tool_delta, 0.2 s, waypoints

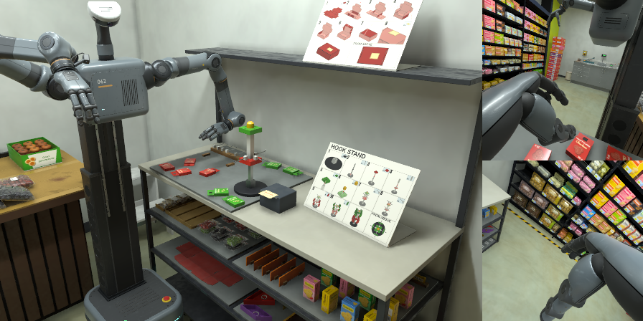R -464 286 1147, 0 100 0, 67 0 -74, 96, tips 17 -13 122, 29 106 123, 6 107 125, -18 107 121. L -202 612 1974, -80 58 -12, 9 31 95, 22, tips 17 -20 124, 26 -73 125, 6 -44 75, -13 -40 67. Base. Camera 806, 0 35 94, 100 1 0

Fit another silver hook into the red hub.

R500500500500500500500 L487546480521493473499t500500500i500500500m500501500r500500500 B500500500
